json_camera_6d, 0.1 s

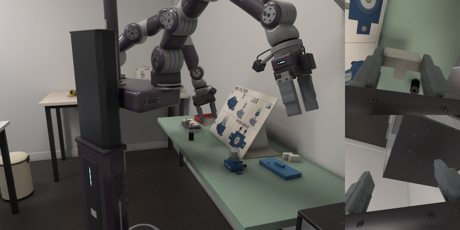R 299 -17 609, 23 97 -7, 72 -12 68, 94. L 173 14 1271, 26 95 19, -92 30 -25, 57. Base. Camera 1284, -1 -97 -25
{"right": {"position": [0.299, -0.017, 0.609], "rotation": [-0.656, 0.208, 0.726, 0.720, -0.119, 0.684], "gripper": 0.094}, "left": {"position": [0.173, 0.014, 1.271], "rotation": [0.291, 0.114, -0.950, -0.920, 0.305, -0.246], "gripper": 0.057}, "base": [0.000, 0.000, 0.000]}

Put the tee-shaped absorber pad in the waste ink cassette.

{"right": {"position": [0.300, -0.017, 0.609], "rotation": [-0.655, 0.209, 0.726, 0.720, -0.118, 0.684], "gripper": 0.094}, "left": {"position": [0.181, -0.018, 1.321], "rotation": [-0.038, 0.245, -0.969, -0.953, 0.283, 0.108], "gripper": 0.054}, "base": [0.000, 0.000, 0.000]}
